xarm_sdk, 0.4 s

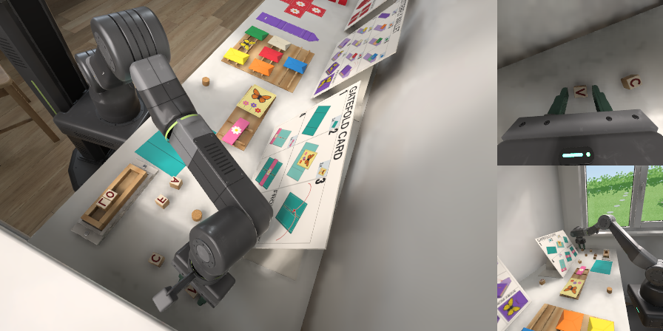R 548 -508 35, -13 -26 -96, -90 44 0, 46. Base. Camera 585 -544 622, 0 53 -85, 96 25 15
arm.set_servo_cartesian([548.0, -507.8, 35.5, 179.8, -17.1, -115.9])
arm.set_gripper_position(354)
base.move(0.0, 0.0, 0.0)

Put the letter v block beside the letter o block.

arm.set_servo_cartesian([547.5, -507.6, 28.0, 179.9, -17.1, -115.8])
arm.set_gripper_position(91)
